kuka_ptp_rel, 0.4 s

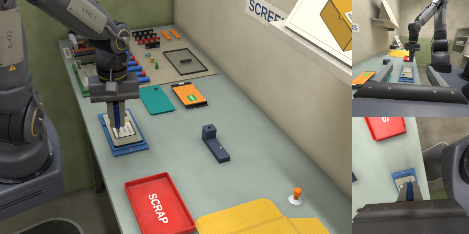R joints -52 7 -44 134 -21 46 135, 294 -196 88, 0 0 -100, -93 37 0, 12. L joints 20 38 1 109 53 89 -148, 371 100 163, -21 -98 0, -98 21 0, 94. Torso joints 499. Base. Camera -14 -908 640, 46 68 -58, 83 -55 1

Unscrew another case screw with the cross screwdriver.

R: PTP_REL {A1 0.84, A2 1.52, A3 -0.08, A4 0.62, A5 0.71, A6 -2.09, A7 -0.38}
R: GRIP(0.3)
